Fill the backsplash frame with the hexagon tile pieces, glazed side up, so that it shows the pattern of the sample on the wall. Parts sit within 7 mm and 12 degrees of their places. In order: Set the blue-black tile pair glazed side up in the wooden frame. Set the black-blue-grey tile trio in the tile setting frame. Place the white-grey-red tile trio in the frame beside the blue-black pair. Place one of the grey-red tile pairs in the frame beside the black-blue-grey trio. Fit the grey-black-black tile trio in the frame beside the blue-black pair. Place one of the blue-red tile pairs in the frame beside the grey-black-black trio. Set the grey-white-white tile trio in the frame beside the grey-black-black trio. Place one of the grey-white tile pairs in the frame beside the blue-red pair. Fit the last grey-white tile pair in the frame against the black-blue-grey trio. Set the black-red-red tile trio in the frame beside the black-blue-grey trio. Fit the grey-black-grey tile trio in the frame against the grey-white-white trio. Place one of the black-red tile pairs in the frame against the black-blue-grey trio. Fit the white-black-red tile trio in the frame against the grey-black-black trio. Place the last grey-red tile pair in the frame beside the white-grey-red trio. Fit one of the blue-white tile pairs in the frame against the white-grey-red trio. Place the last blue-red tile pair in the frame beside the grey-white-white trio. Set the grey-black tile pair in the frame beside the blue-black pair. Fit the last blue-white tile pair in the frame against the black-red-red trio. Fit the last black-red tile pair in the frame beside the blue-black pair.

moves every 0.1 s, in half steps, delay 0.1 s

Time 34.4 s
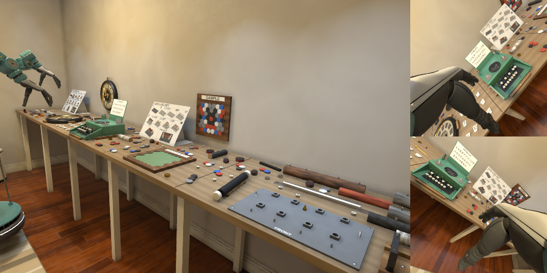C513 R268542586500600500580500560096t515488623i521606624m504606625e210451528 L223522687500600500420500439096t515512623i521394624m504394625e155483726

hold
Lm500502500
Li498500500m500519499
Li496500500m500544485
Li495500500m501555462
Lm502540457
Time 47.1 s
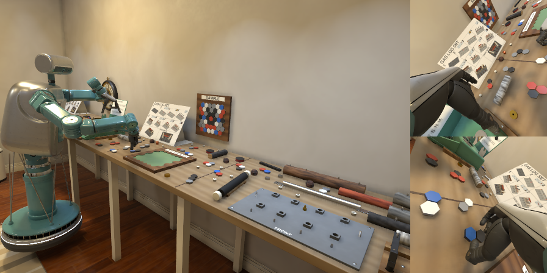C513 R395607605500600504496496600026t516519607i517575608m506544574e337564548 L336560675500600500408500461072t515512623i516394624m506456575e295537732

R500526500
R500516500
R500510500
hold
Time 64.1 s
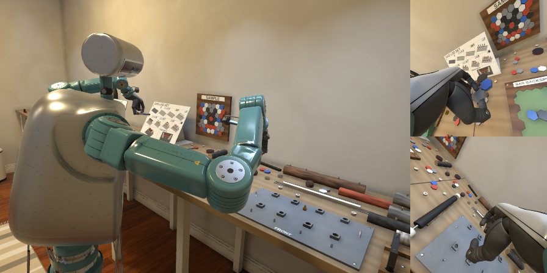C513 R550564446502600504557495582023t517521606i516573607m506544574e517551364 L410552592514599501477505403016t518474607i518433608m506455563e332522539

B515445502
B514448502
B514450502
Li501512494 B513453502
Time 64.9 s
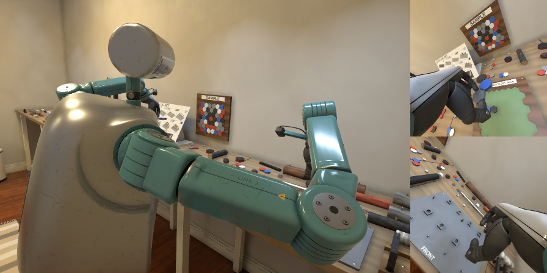C513 R581564414502600504556495583023t517521606i516573607m506544574e549551331 L439552558514599502478505403016t518474607i517433608m506455563e361522504

B509468501
B508471501
B507475501
B506478501
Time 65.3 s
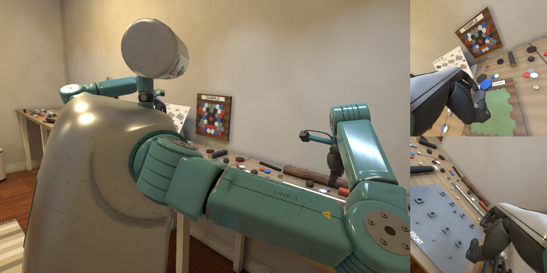C513 R592564404502600504556496583023t517521606i516573607m506544574e559551320 L449552547514599502479505402016t518474607i517433608m506455563e372522493

B505481501
B504485501
B503488500
B502492500
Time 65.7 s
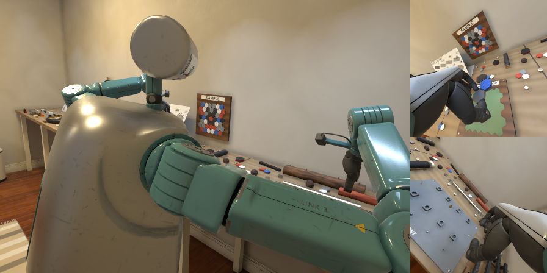C513 R598564397502600504556495583023t517521606i516573607m506544574e565551314 L455552541514599502479505402016t518474607i517433608m506455563e377522486

B501495500
hold
hold
L497508503500498500500
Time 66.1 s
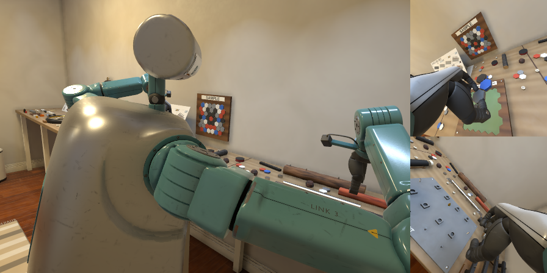C513 R599564395502600504556496583023t517521606i516573607m506544574e567551312 L456552539514599502479505402016t518474607i517433608m506455563e379522484

L492518510500492500500
L480544524500480500500
L467568539500468500500
L458586552500448500500
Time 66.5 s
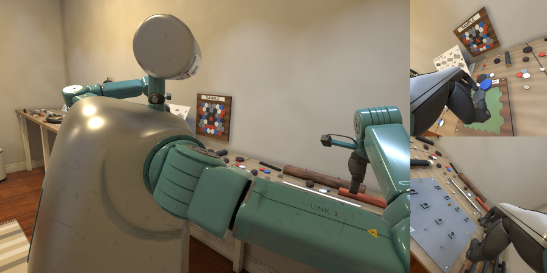C513 R599564396502600504556495583023t517521606i516573607m506544574e567551312 L454556541514599502486505401016t518474607i517433608m506455563e379522483

L458594556502432501500e523506535
L473598547502422501500e541516559
L489598532503420499500e558528575
L508598512502426501500
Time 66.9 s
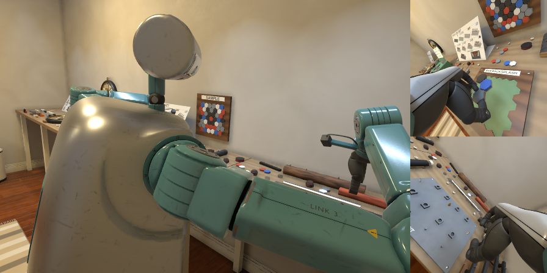C513 R599564396502600504556496583023t517521606i516573607m506544574e567551312 L446576552512599508531504405016t518474607i517433608m506455563e383523490

L522598498502438501500
L523592492500458500500
L516580493500476500500
L506552496
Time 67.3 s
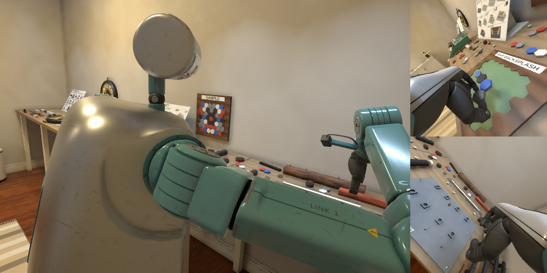C513 R599564396502600504556496583023t517521606i516573607m506544574e567551312 L449596553507599513569505428016t518474607i517433608m506455563e397530504

L503528497
L501512498500500500500
hold
hold
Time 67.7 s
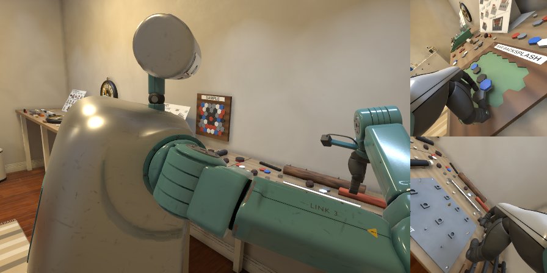C513 R599564396502600504556496583023t517521606i516573607m506544574e567551312 L450604553506599514572505431016t518474607i517433608m506455563e400533507

hold
hold
L496498499507502494500
L494498498511506489500
L493504497512506486500
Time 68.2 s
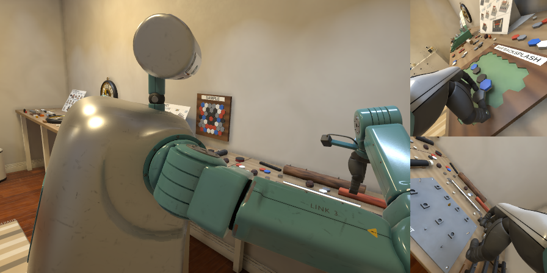C513 R599564396502600504556496583023t517521606i516573607m506544574e567551312 L449604553509598516571505430016t518474607i517433608m506455563e399532506

L497510497512502486500t499491497
L498512499508500490500
L500512500503500497500
L500508500
